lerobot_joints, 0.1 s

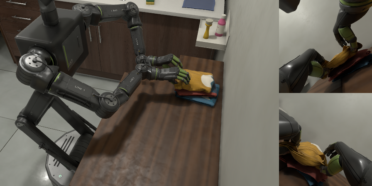R joints 59 -4 -87 75 -24 -68 90, 591 162 84, 69 14 -71, 69 14 71, 41, tips 15 20 124, 21 76 125, 4 77 125, -13 73 122, -28 75 109. L joints 70 57 -119 104 -57 -71 138, 561 276 66, 88 -4 -47, -47 3 -88, 2, tips 15 -36 125, 20 -54 126, 4 -51 127, -12 -47 122, -28 -49 110. Torso joints 437. Base. Camera 627 -826 933, -19 69 -70, 96 26 1
{"right_j1.pos": 59.4, "right_j2.pos": -3.8, "right_j3.pos": -87.1, "right_j4.pos": 75.1, "right_j5.pos": -23.5, "right_j6.pos": -67.6, "right_j7.pos": 90.2, "right_grip.pos": 43, "right_thumb_x.pos": 15.4, "right_thumb_y.pos": 19.9, "right_thumb_z.pos": 123.8, "right_index_x.pos": 20.9, "right_index_y.pos": 75.6, "right_index_z.pos": 124.9, "right_middle_x.pos": 4.2, "right_middle_y.pos": 76.9, "right_middle_z.pos": 124.9, "right_ring_x.pos": -12.6, "right_ring_y.pos": 73.1, "right_ring_z.pos": 121.5, "right_little_x.pos": -27.8, "right_little_y.pos": 75.4, "right_little_z.pos": 108.9, "left_j1.pos": 70.3, "left_j2.pos": 57.4, "left_j3.pos": -119.3, "left_j4.pos": 103.5, "left_j5.pos": -56.8, "left_j6.pos": -71.2, "left_j7.pos": 137.6, "left_grip.pos": 2, "left_thumb_x.pos": 14.9, "left_thumb_y.pos": -35.9, "left_thumb_z.pos": 125.4, "left_index_x.pos": 20.1, "left_index_y.pos": -53.6, "left_index_z.pos": 126.5, "left_middle_x.pos": 4.4, "left_middle_y.pos": -51.3, "left_middle_z.pos": 126.6, "left_ring_x.pos": -12.3, "left_ring_y.pos": -47.3, "left_ring_z.pos": 121.8, "left_little_x.pos": -28.0, "left_little_y.pos": -49.4, "left_little_z.pos": 109.6, "t1.pos": 437.0, "forward.pos": 0.0, "left.pos": 0.0, "turn_left.pos": 0.0}

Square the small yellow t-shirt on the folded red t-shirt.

{"right_j1.pos": 59.0, "right_j2.pos": -3.8, "right_j3.pos": -87.6, "right_j4.pos": 74.0, "right_j5.pos": -25.8, "right_j6.pos": -66.9, "right_j7.pos": 91.9, "right_grip.pos": 42, "right_thumb_x.pos": 15.4, "right_thumb_y.pos": 16.9, "right_thumb_z.pos": 123.8, "right_index_x.pos": 20.9, "right_index_y.pos": 76.6, "right_index_z.pos": 124.9, "right_middle_x.pos": 4.2, "right_middle_y.pos": 75.9, "right_middle_z.pos": 124.9, "right_ring_x.pos": -12.6, "right_ring_y.pos": 77.1, "right_ring_z.pos": 121.5, "right_little_x.pos": -27.8, "right_little_y.pos": 78.4, "right_little_z.pos": 108.9, "left_j1.pos": 70.3, "left_j2.pos": 57.4, "left_j3.pos": -119.3, "left_j4.pos": 103.5, "left_j5.pos": -56.8, "left_j6.pos": -71.2, "left_j7.pos": 137.6, "left_grip.pos": 0, "left_thumb_x.pos": 17.0, "left_thumb_y.pos": -55.7, "left_thumb_z.pos": 118.8, "left_index_x.pos": 19.6, "left_index_y.pos": -39.3, "left_index_z.pos": 120.9, "left_middle_x.pos": 4.8, "left_middle_y.pos": -45.2, "left_middle_z.pos": 124.1, "left_ring_x.pos": -12.3, "left_ring_y.pos": -47.5, "left_ring_z.pos": 121.8, "left_little_x.pos": -28.0, "left_little_y.pos": -49.4, "left_little_z.pos": 109.6, "t1.pos": 436.9, "forward.pos": 0.0, "left.pos": 0.2, "turn_left.pos": 0.0}
